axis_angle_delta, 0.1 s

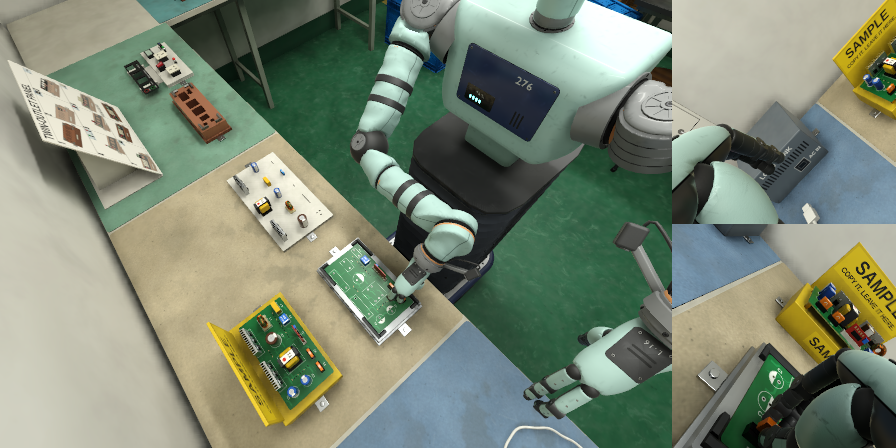R 437 130 50, 8 -1 -100, 99 -7 8, 0, tips 12 33 104, 18 45 105, 4 47 104. L 441 347 346, 0 0 -100, -100 0 0, 81, tips 13 10 103, 18 -89 104, 3 -90 105. Base. Camera 645 225 767, -26 -41 -87, -78 62 -7

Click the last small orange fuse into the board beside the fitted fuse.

right position: 0.0 -0.1 -0.9; rotation: -0.48 0.88 0.04 0.2; gripper: 0.0; thumb: 0.5 2.5 -1.2; index: -0.1 -1.7 -0.8; middle: 0.0 -0.8 -0.4
left position: 0.1 0.0 0.0
base: 0.0 0.0 0.0
